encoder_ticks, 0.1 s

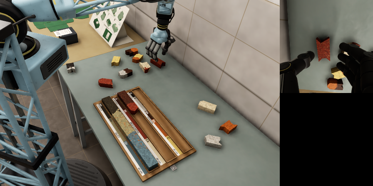R joints 51 80 47 76 -64 53 -136, 770 -323 85, -1 2 -100, -84 54 2, 62, tips 0 -44 176, 30 42 178, 0 41 178, -30 41 178. Torso joints 780. Base. Camera -418 -575 889, 70 21 -69, 33 -94 4
2633,2959,2586,2912,1318,2651,503,62,0,-44,176,30,42,178,0,41,178,-30,41,178,780,0,0,2048

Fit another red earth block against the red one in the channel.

2628,2969,2595,2896,1303,2654,450,63,0,-44,175,30,41,178,0,41,178,-30,41,178,779,0,0,2048
